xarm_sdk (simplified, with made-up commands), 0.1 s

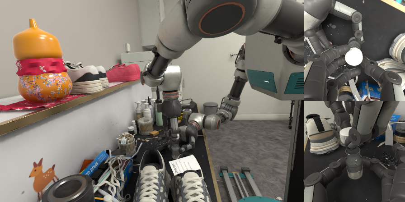R 479 174 37, 42 89 -17, 91 -42 0, 24, tips 0 -22 144, 23 78 145, 0 19 146, -23 77 145. L 489 183 97, 0 0 -100, -29 96 0, 22, tips 0 19 144, 23 -17 147, 0 -21 147, -23 7 140. Camera 428 777 373, 21 -95 -22, -98 -20 -8
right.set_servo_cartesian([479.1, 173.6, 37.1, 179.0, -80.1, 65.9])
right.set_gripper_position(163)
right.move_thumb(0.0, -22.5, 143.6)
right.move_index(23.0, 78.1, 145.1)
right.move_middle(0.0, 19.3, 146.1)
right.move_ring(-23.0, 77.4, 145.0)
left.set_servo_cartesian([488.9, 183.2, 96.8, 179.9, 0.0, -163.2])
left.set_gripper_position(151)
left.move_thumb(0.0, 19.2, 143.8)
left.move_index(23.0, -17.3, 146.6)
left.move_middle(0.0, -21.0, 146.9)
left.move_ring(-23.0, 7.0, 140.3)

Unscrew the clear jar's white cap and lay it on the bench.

right.set_servo_cartesian([479.1, 173.7, 37.3, 179.0, -80.1, 65.9])
right.set_gripper_position(65)
right.move_thumb(0.0, 7.8, 128.2)
right.move_index(23.0, 77.7, 145.3)
right.move_middle(0.0, -26.1, 116.9)
right.move_ring(-23.0, 77.5, 145.0)
left.set_servo_cartesian([489.0, 183.1, 96.7, 179.9, -0.1, -163.3])
left.set_gripper_position(49)
left.move_thumb(0.0, 1.9, 136.8)
left.move_index(23.0, -1.2, 140.6)
left.move_middle(0.0, -4.9, 140.9)
left.move_ring(-23.0, 3.4, 141.7)
